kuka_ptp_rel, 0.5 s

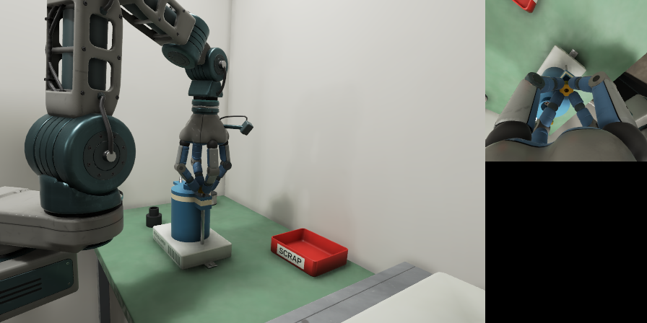R joints 58 -67 -3 123 0 60 -149, 431 -98 183, 0 0 -100, -92 39 0, 18, tips 0 -18 157, 19 0 157, 0 19 157, -18 0 157. Torso joints 579. Base. Camera -60 -621 375, 75 63 -19, 65 -76 5

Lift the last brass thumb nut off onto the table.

PTP_REL {A1 -0.60, A2 0.22, A3 -0.95, A4 -1.51, A5 0.03, A6 2.46, A7 0.35}
GRIP(3.2)
